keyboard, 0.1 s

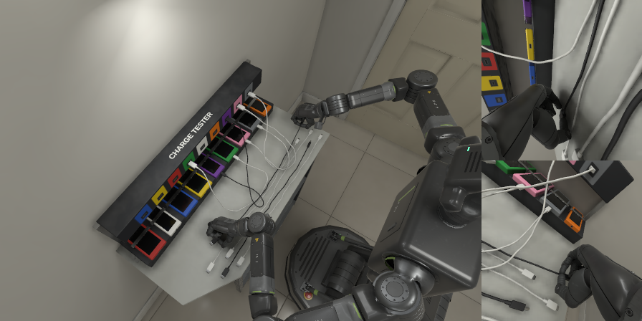R 247 1016 719, 0 100 0, -83 0 56, 0, tips 18 38 106, 19 53 108, 6 44 68, -10 41 61, -22 40 55. L -106 1047 239, -50 71 -49, 70 1 -71, 11, tips 17 -29 106, 18 -66 108, 6 -43 74, -10 -40 66, -21 -39 59. Base. Camera 1049, -1 88 48, 100 1 0

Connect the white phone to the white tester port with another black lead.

L> thumb 0 -2 0 index 0 2 0
